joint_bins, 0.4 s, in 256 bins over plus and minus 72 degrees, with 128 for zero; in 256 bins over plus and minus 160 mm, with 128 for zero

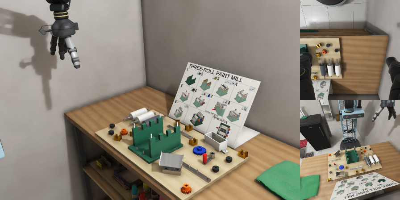R joints 0 17 36 113 -12 54 -48, 543 283 372, 0 0 -100, 0 100 0, 152, tips 0 -93 176, 30 124 157, 0 90 178, -30 124 157. Torso joints 577. Base. Camera 135 -986 720, 50 77 -41, 82 -56 -6

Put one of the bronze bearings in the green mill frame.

128 128 128 128 128 128 128 255 128 128 128 128 128 128 128 128 128 128 128 128 128 166 127 124
